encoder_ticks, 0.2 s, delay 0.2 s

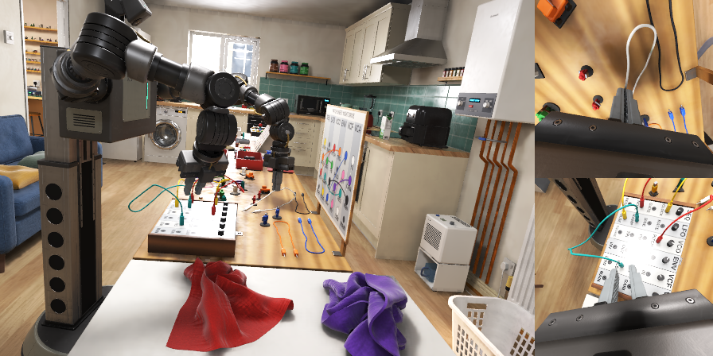R joints 112 51 -127 86 -74 49 -7, 461 -385 953, -35 45 -82, 78 62 0, 19. L joints 96 -5 -122 49 -64 27 28, 651 52 868, 2 -8 -100, 85 -52 6, 3. Torso joints 704. Base. Camera 716 -1257 1215, -8 97 -23, 99 10 10
3318,2626,598,3028,1201,2606,1967,19,3138,1993,664,2605,1324,2350,2365,3,704,0,0,2048

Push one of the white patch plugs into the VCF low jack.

3247,2610,780,3058,1271,2623,2257,62,3195,2080,852,2788,1295,2244,2591,0,704,0,0,2048
